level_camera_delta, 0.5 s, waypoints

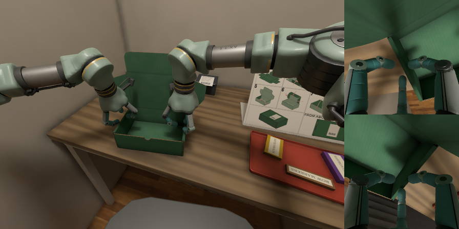R 36 362 383, 0 100 0, 99 0 -13, 31, tips 0 -23 133, 20 12 133, -20 12 133. L -192 366 443, 4 95 31, 99 0 -12, 35, tips 0 23 132, 21 -12 133, -26 -13 134. Base. Head 8 38. Camera 1246, 0 63 78, 100 0 0

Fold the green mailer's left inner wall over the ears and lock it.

R500501500500500500499t500500500i500500500m500499500 L513488468464500504487t500496498i493504496m510503495 B500500500 E501500
